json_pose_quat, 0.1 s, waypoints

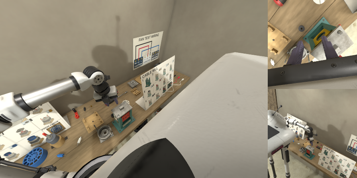R 563 -174 177, 0 -20 -98, -52 -84 17, 44. Base. Camera 232 -54 608, 54 -48 -69, -66 -75 0
{"arm": {"position": [0.563, -0.174, 0.177], "rotation": [0.095, 0.958, -0.269, 0.025], "gripper": 0.044}, "base": [0.000, 0.000, 0.000]}

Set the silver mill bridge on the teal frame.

{"arm": {"position": [0.577, -0.173, 0.137], "rotation": [0.057, 0.998, 0.005, 0.005]}}
